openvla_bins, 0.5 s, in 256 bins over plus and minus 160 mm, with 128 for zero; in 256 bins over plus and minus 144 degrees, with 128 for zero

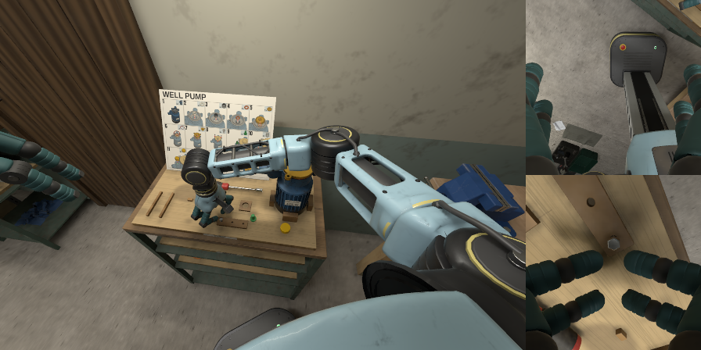R -150 127 611, 1 66 75, -62 59 -52, 14, tips 19 -15 110, 19 15 109, -19 14 109, -19 -15 109. L -305 29 220, 0 66 75, 91 -31 27, 112, tips 19 66 131, 19 -66 131, -19 -66 131, -19 66 131. Base. Head -24 49. Camera 1390, 0 -66 -75

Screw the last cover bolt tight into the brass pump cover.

128 133 134 128 128 128 31 128 128 128 128 128 128 128 128 128 128 128 128 128 128 128 128 128 128 255 128 128 128 128 128 128 128 128 128 128 128 128 128 128 128 128 128
